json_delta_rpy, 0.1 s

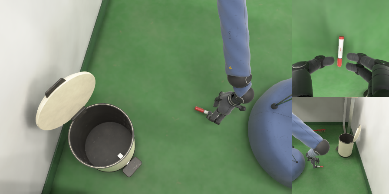R 322 -338 65, 20 -12 -97, 81 58 10, 31, tips 0 -27 159, 15 26 160, -15 26 160. Camera 817 -241 1411, -18 -23 -96, -84 54 3

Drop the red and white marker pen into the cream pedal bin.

{"arm": {"position": {"x": 3.5, "y": -2.1, "z": -9.9}}}
